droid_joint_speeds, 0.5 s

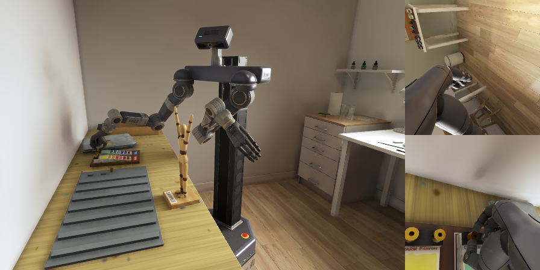R joints 68 45 -66 85 9 -84 60, 501 -477 50, 0 1 -100, 50 -87 -1, 2, tips 17 35 106, 18 60 108, 7 44 66, -10 40 59, -21 40 54. L joints -69 45 81 135 -95 -94 -35, 199 342 186, -70 29 -65, -58 -76 29, 96, tips 15 12 123, 21 -106 124, 4 -106 125, -13 -107 122, -28 -104 102. Torso joints 515. Base. Camera 1057 882 533, -70 -66 -27, -69 72 1

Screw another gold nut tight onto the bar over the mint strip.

[-0.27, 0.06, 0.13, -0.19, -0.14, -0.33, 0.51, 0.95, -0.006, -0.026, 0.010, -0.005, 0.025, 0.012, 0.000, 0.000, 0.003, 0.000, -0.003, 0.001, -0.001, -0.001, 0.001, -0.01, 0.00, 0.01, 0.01, 0.00, 0.00, 0.00, 0.00, 0.000, 0.000, 0.000, 0.000, 0.000, 0.000, 0.000, 0.000, 0.000, 0.000, 0.000, 0.000, 0.000, 0.000, 0.000, 0.001, 0.000, 0.000, 0.000]
